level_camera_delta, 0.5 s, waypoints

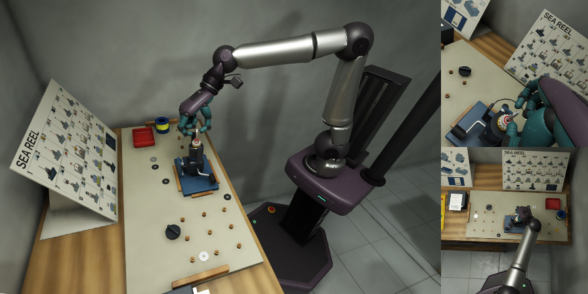R -36 429 560, 9 98 -16, -87 0 -50, 12, tips 17 28 107, 18 66 108, 6 43 74, -9 40 66, -21 39 60. Base. Camera 1484, 6 64 77, 100 -9 0

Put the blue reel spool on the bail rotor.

R500489500500500500501t499499500i499500501m500500500r500500500l500500500
